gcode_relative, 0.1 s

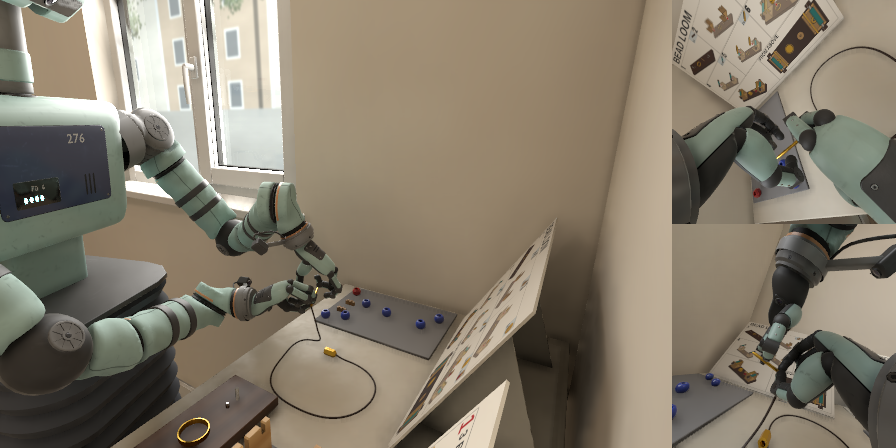R 459 155 900, 79 40 -47, 59 -28 75, 0, tips 14 32 90, 16 43 92, 5 38 52. L 455 180 907, -17 17 -97, -99 -2 17, 16, tips 14 -19 90, 14 -60 92, 5 -36 62. Base. Camera 658 -462 1242, -24 93 -27, 97 24 0

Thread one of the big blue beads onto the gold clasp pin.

T2 G91 G1 X2.6 Y0.5 Z3.8 A0.0 B0.0 C0.0 S16.6
